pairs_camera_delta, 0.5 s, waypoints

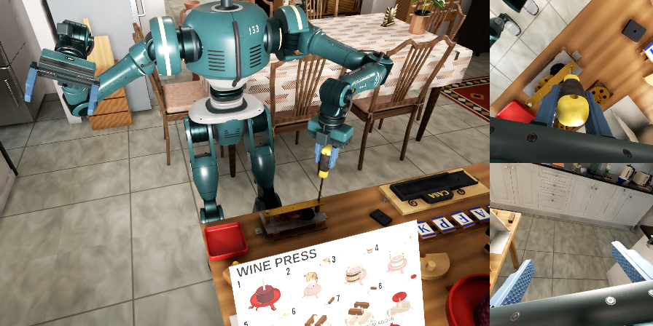R -403 -134 738, 9 88 -47, -86 -17 -48, 110. L 226 -8 949, 3 79 61, 77 37 -52, 32. Base. Camera 816, -1 -79 -61

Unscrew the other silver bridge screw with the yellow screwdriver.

R: position x=+0 y=+0 z=+0 | L: position x=+2 y=+2 z=+2 rotation rx=-0.3 ry=-48.1 rz=-36.2 grip=-32 | base forward=+0 left=+0 turn_left=+0.0
